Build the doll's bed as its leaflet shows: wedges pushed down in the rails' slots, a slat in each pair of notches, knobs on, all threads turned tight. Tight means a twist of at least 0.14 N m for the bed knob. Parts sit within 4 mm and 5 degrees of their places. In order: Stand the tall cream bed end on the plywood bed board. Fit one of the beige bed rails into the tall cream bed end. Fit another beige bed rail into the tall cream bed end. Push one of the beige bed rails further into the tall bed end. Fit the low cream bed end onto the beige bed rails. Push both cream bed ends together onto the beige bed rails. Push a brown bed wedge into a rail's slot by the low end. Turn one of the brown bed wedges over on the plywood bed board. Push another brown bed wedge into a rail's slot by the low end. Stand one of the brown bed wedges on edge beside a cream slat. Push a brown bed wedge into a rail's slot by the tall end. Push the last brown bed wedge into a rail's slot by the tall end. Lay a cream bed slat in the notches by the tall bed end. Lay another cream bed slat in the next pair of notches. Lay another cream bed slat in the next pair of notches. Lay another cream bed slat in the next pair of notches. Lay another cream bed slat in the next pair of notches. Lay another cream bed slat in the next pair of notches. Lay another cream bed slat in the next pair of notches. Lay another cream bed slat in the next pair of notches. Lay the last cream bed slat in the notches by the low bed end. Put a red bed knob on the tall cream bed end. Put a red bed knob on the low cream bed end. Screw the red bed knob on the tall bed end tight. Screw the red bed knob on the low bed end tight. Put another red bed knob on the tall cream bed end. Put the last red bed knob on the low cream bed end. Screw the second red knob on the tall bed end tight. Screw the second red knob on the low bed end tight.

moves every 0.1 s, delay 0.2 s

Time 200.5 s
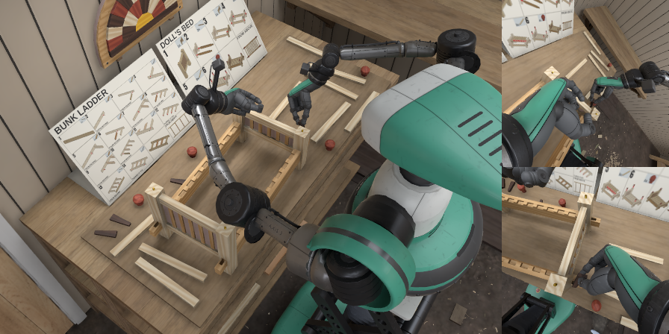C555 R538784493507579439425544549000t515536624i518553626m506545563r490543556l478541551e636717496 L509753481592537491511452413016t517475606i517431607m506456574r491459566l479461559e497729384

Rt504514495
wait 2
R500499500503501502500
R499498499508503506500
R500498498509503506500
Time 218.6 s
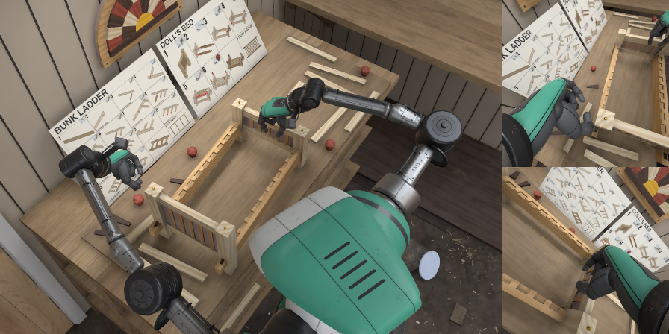C555 R516779478500600500409500542013t516527624i515567625m506543574r490541566l479539559e617733439 L427764424547587485511477403012t517472606i518433608m506457574r490460566l478461560e450742341

L469540493506507519500
L470541493506507519500
L470541493506507519500
L470541493506507518500
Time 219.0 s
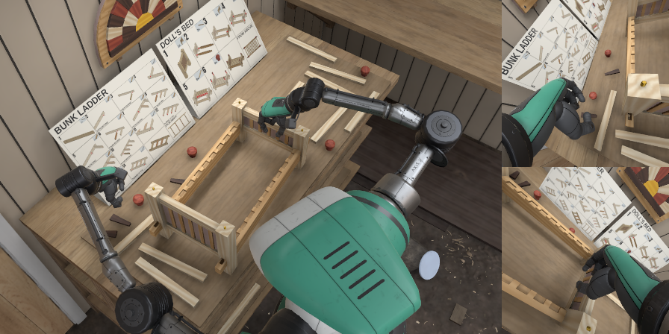C555 R516779478500600500409500542013t516527624i515567625m506543574r490541566l479539559e617733439 L411781421519598489505488401013t517472606i518433608m506457574r490460566l478461560e444753334

L471540493505506518500
L473539494505506517500
L477537494505505514500
L483534495504504510500
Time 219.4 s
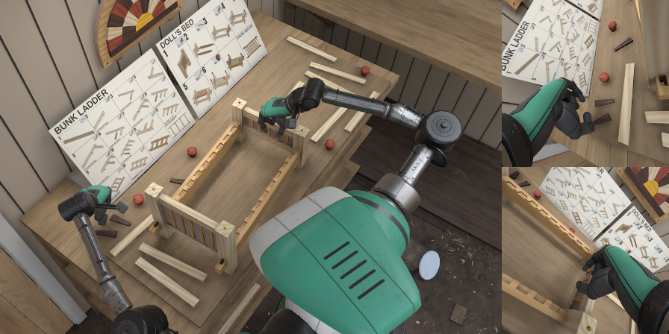C555 R516779478500600500409500542013t516527624i515567625m506543574r490541566l479539559e617733439 L397798418491600497497496400013t517472606i518433608m506457574r490460566l478461560e441764326

L490530497502502507500
L495526499
L499519500
L500509500501501500500
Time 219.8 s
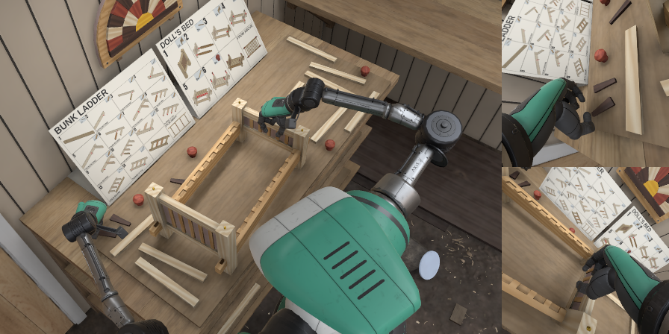C555 R516779478500600500409500542013t516527624i515567625m506543574r490541566l479539559e617733439 L389813417475597503491501400013t517472606i518433608m506457574r490460566l478461560e441772322

hold
L500500499500500500500
hold
hold
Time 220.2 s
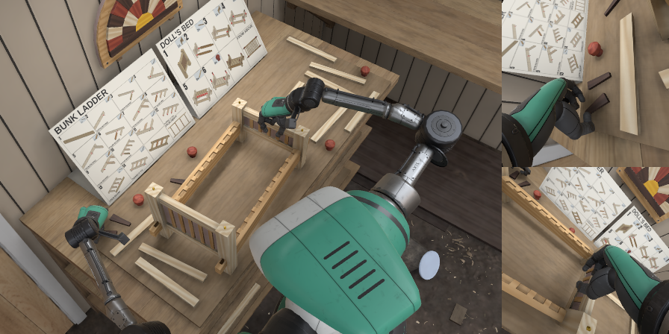C555 R516779478500600500409500542013t516527624i515567625m506543574r490541566l479539559e617733439 L388818417474596504491501400013t517472606i518433608m506457574r490460566l478461560e442774322

hold
L500501500
L500503500
L500505500
L499506500
L499505500
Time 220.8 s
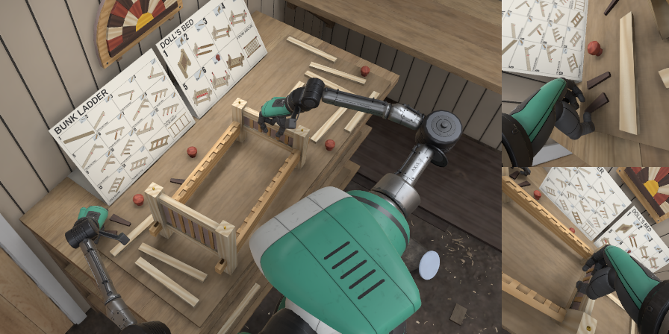C555 R516779478500600500409500542013t516527624i515567625m506543574r490541566l479539559e617733439 L388819416474596503491501400013t517472606i518433608m506457574r490460566l478461560e442774322

L500505500500499501500
L500504499
L500504499500500500500
L500503500
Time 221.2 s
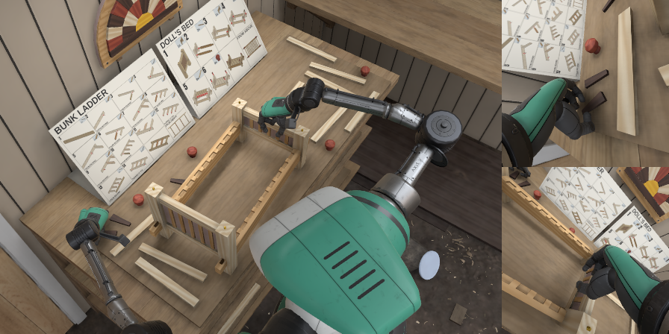C555 R516779478500600500409500542013t516527624i515567625m506543574r490541566l479539559e617733439 L388821417473596503491501400013t517472606i518433608m506457574r490460566l478461560e443775322

L500503500
L500502500
L500499500
hold
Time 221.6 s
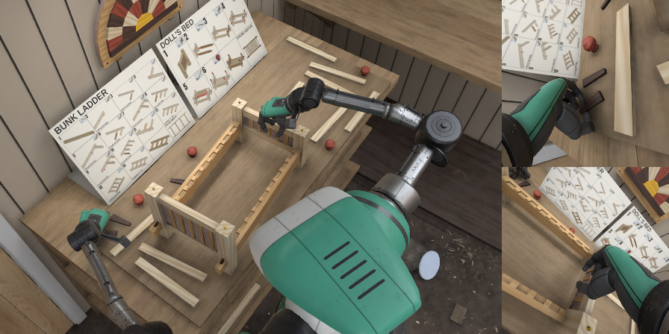C555 R516779478500600500409500542013t516527624i515567625m506543574r490541566l479539559e617733439 L388823416473596503491501400012t517472606i518434607m506457574r490460566l478461560e443776322

hold
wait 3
L500500499t500498500i500502500
Lt500495500i500505500
hold
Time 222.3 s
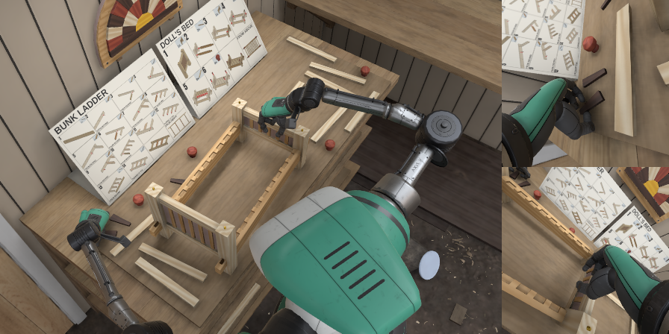C555 R516779478500600500409500542013t516527624i515567625m506543574r490541566l479539559e617733439 L388822416473596503491501400012t517472606i518433608m506457574r490460566l478461560e443776322

L500500500i500505500
Li501505500
Lt500499500i501505500
Lt500498500i500505500
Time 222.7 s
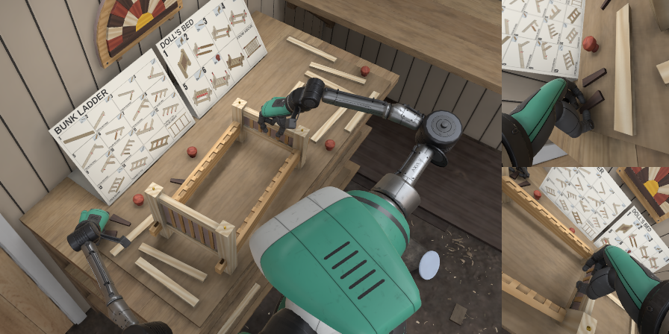C555 R516779478500600500409500542013t516527624i515567625m506543574r490541566l479539559e617733439 L388823416473596503491501400006t517468606i518438608m506457574r490460566l478461560e443776322

Lt500501499i500501499
L500501500t500498498i500502498m500500498r500500498l500500498
Lm500500497r500500497l501500497
Lt501496499i501503499m500500497
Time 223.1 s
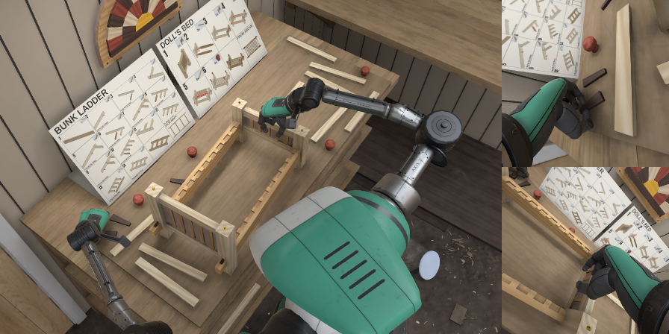C555 R516779478500600500409500542013t516527624i515567625m506543574r490541566l479539559e617733439 L388822416473596503491501400004t517468607i518442608m506457574r490460566l478461560e443776322

Lm500500497r500500497l501499497
L500501499i501504499m500500497r500500497
Lm500500497l500500498
Lt500497499m500500497r500500497l500500498
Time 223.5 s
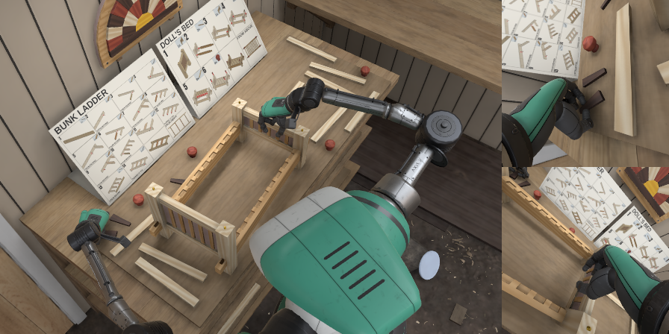C555 R516779478500600500409500542013t516527624i515567625m506543574r490541566l479539559e617733439 L388823416473596503491501400003t518467606i519442607m506456571r490460563l479461557e443776322

hold
Lm500500497r500499498l500499498
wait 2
R500499500t500498500i500501500 L501487500m500499499r500499499
L503471501500499498500
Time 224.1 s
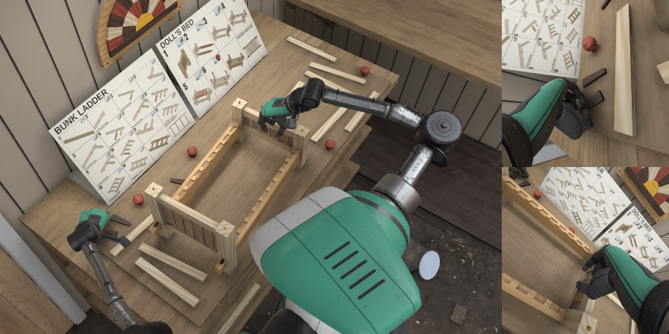C555 R516779478500600500409500542013t516527624i515567625m506543574r490541566l479539559e617733439 L388823416473596503491501400002t518466606i519442607m506456566r490459559l478459553e443776322

L508455503500498494500
L514450504500497490500
L518447506500496488500
L519448506500495488500
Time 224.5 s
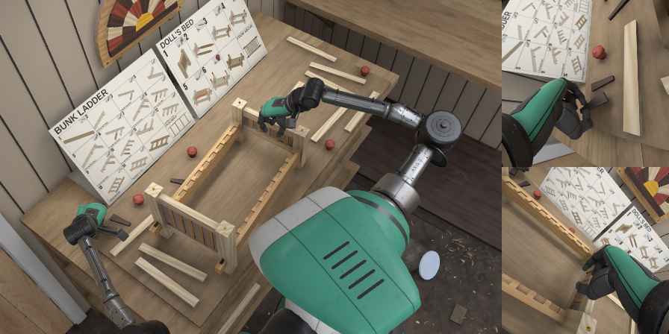C555 R516779478500600500409500542015t515526624i515568625m506543574r490541566l479539559e617733439 L389812417477597503493501400002t518466606i519443608m506455565r490459558l478459553e442772322

L518448506500495487500
L518448505500496487500
L519448505500496487500
L520449506500495487500
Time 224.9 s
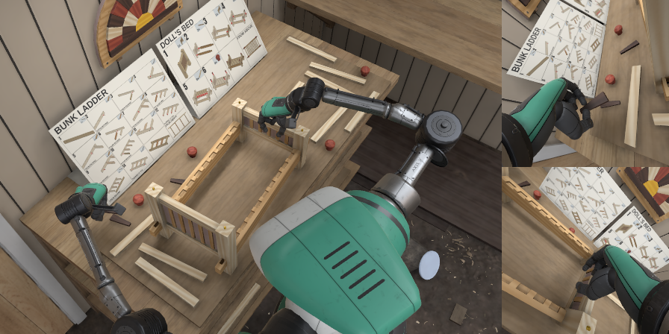C555 R516779478500600500409500542015t515525624i515568625m506543574r490541566l479539559e617733439 L398790419495600502500502400002t518466606i519443608m506455565r490459558l478459553e441763326

L523451507500495486500
R500500500 L527456508499495486500e506474511
L535465510499495485500
R499498499500499501500 L542475512500495484500
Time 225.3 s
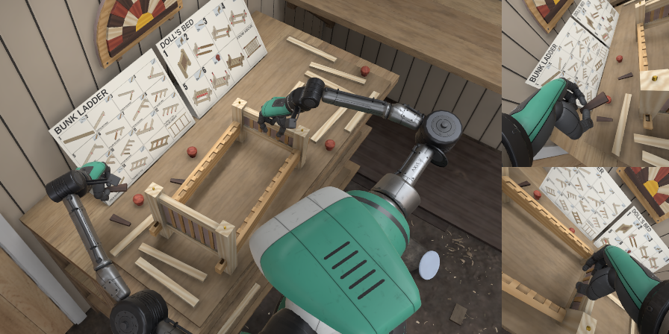C555 R516779478500600500409500542015t515525624i515568625m506543574r490541566l479539559e617733439 L407768422514599503507502400002t518466606i519443608m506455565r490459558l478459553e442752331

R495490494497494503500 L547488513500495484500
R490481489494489506500 L550500513500495485500
R485473485492484509500 L551509514500495486500
R482468482491481512500 L550513514500495486500
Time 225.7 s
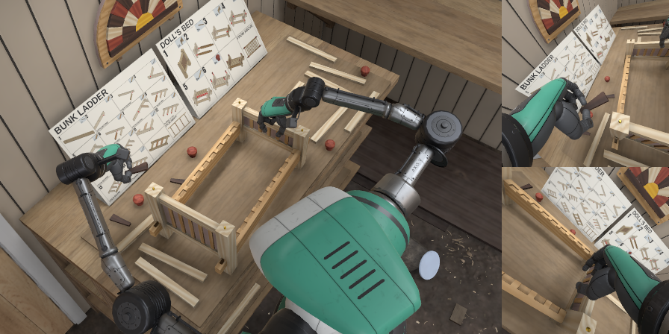C555 R515778477498600498408499539015t515525624i515568625m506543574r490541566l479539559e617734439 L425757427536593505515499401002t518466606i519443608m506455565r490459558l478459553e444750334

R481465480490479513500 L550514514500495486500
R480465480489479512500 L550515513500495487500e506525500
R480465480489479512500 L549515513501496487500
R480467481489479512500 L549514513501496487500
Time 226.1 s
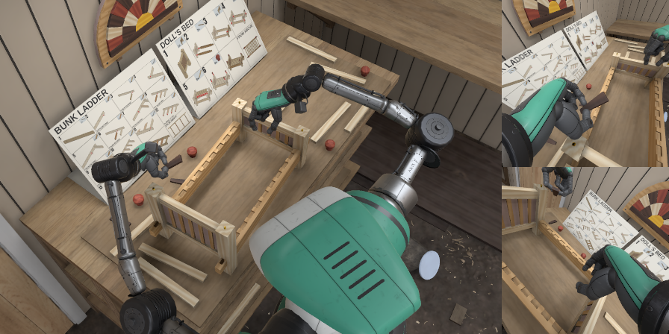C555 R507764469485597483402488514015t515525624i515568625m506543574r490541566l479539559e613741444 L448761433554584508522495403002t518466606i519443608m506455565r490459558l478459553e445762334

R480471480490480512500 L548514513500496487500
R481478480491482510500 L545513512500496488500
R484494480493487507500 L539512510500496490500t501496498i500504499r500499499
R486509481496492505500 L534510508500497492500
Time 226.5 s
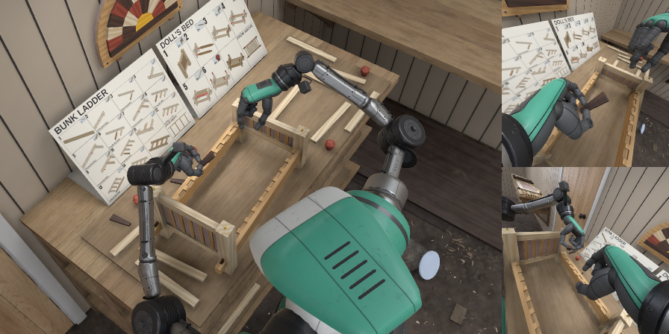C555 R498750459477590462405470486015t515525624i515568625m506543574r490541566l479539559e599753452 L470767439568572513527492404002t518466606i519443608m506455565r490459558l478459553e450773336

R490516484 L528508507500498493500
R494515488 L522506505500498494500
R498509494 L512503503t500497499
Lt500498499i501502498m500500501r500500501
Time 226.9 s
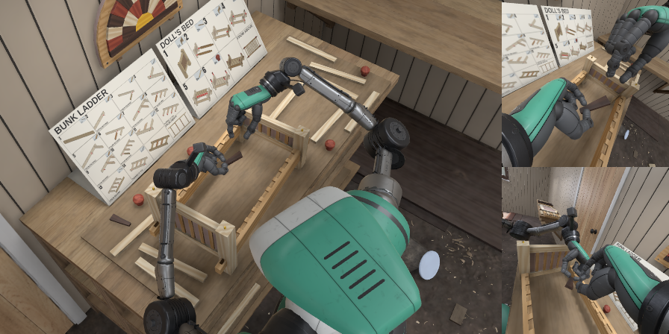C555 R492751451476585453411462476015t515525624i515568625m506543574r490541566l479539559e593758454 L485771443576563516530488405002t518466606i518443608m506455565r490458557l478459553e454780337

R500500500 Lt499499500i500502499m500500502r500501502l500500501
Li500501500l500500502
R500500500 Lt499497501i500503501m500501509r500502508l501502507
Lt500497501i500503501
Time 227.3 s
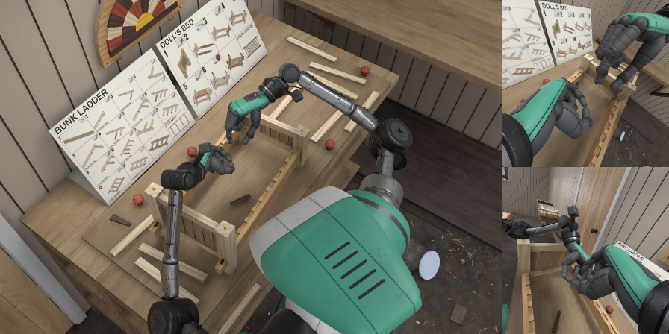C555 R492754450476585453411462476015t515525624i515568625m506543574r490541566l479539559e594758453 L488772444577561517531487406000t518464605i519445606m506456565r490458558l478459553e456781338

Lt500496501
L496498499500501501500t500504500i499493500
L483494496501503505500t500510500i499487500
L469489493502505509500t500512502i498487500
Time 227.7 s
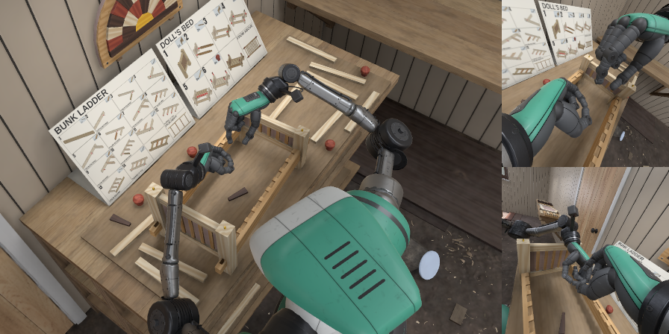C555 R492754450476585453411462476015t515525624i515568625m506543574r490541566l479539559e594758453 L488772444577561517531487406000t518461606i519448608m506457574r490460566l479461559e456781338

L458485491502507512500
L451482490502508514500t500504500
L449481489502509515500i500499500
L449481489502509516500
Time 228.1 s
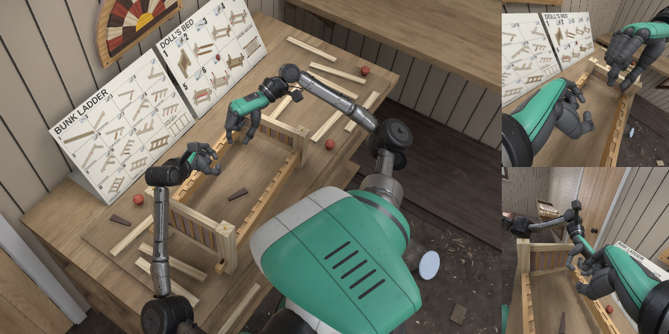C555 R492754450476585453411462476015t515525624i515568625m506543574r490541566l479539559e594758453 L476768442571569513525492404011t518472608i517435608m506457574r490460566l479461560e452775337

L450482489502509516500
L450483488503509515500
L449486488503510516500
L449493488503510518500
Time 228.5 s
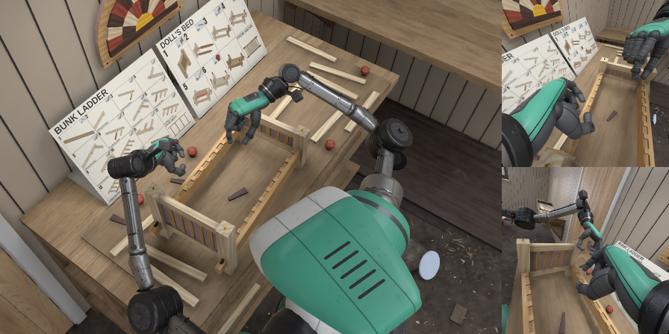C555 R492754450476585453411462476015t515525624i515568625m506543574r490541566l479539559e594758453 L453761437555584507513499401013t518473607i517434608m506457574r490460566l479461560e448762338

L451505489503511520500
L455519490503512520500
L463533491503511519500
L470543493503510519500
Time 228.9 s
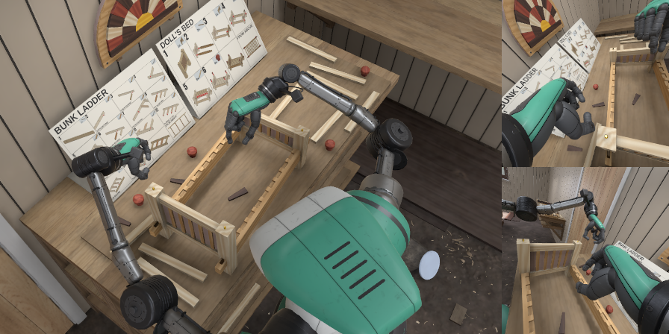C555 R492754450476585453411462476015t515525624i515568625m506543574r490541566l479539559e594758453 L431759431533594504497505400013t518473607i517434608m506457574r490460566l479461560e447750338

L477550494503510518500
L481552495503510516500e494527485
L483553495502509515500
L484552495502508515500
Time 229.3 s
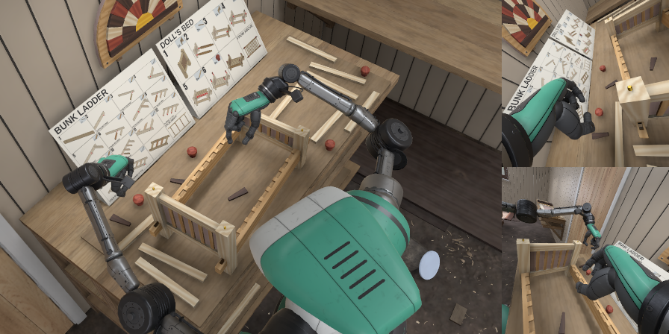C555 R492754450476585453411462476015t515525624i515568625m506543574r490541566l479539559e594758453 L416776428506600505480506402013t518473607i517434608m506457574r490460566l479461560e445757335

L485551495502508514500
L486547495502508512500
L490542496502506509500
L494536498501503506500
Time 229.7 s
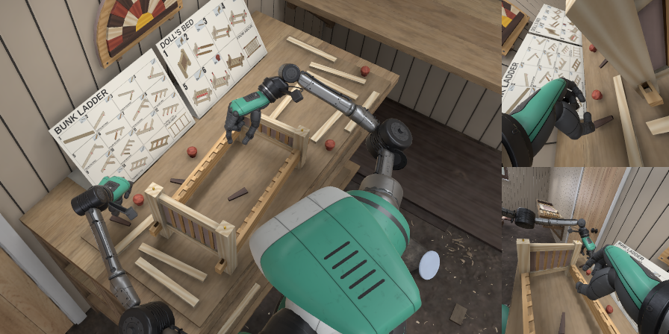C555 R492754450476585453411462476015t515525624i515568625m506543574r490541566l479539559e594759453 L408799426485599508466503406013t518473607i517434608m506457574r490460566l479461560e444768329

L497529499501501504500
L499521500
L500512499
hold
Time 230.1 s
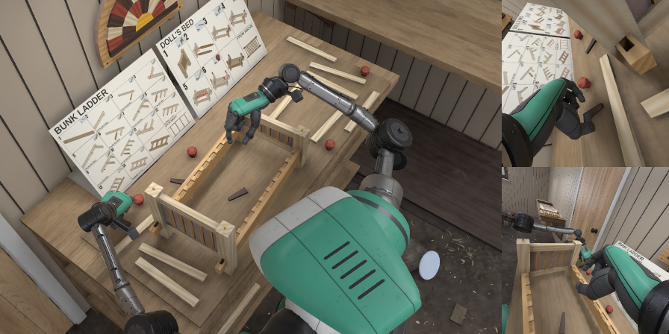C555 R492754450476585453411462476015t515525624i515568625m506543574r490541566l479539559e594758453 L404815425476596511461500408013t518473607i517434608m506457574r490460566l479461560e445775327

hold
hold
L500499500
hold
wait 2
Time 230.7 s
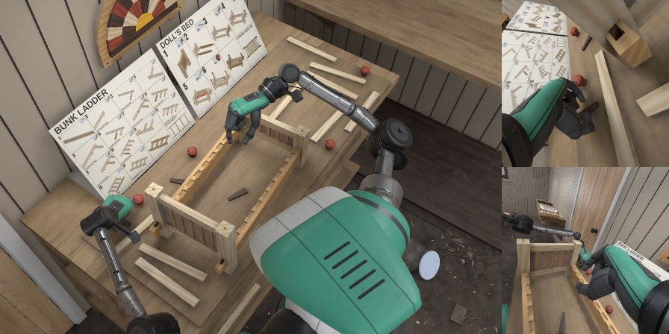C555 R492754450476585453411462476015t515525624i515568625m506543574r490541566l479539559e594759453 L404818425475596511461501408013t518473607i517434608m506457574r490460566l479461560e446776327

L500501500500501500500
L500504501
L500505501
L500505501
L500505500500501499500
